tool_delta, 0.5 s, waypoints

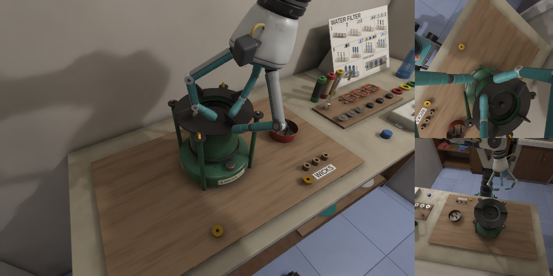R 16 252 286, -32 95 2, -49 -18 85, 38, tips 0 -26 168, 22 13 167, -22 13 168. Camera 1322, -3 69 72, 100 5 0

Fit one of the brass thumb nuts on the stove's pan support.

R526423590509487496501t500499500i500500500m500500500
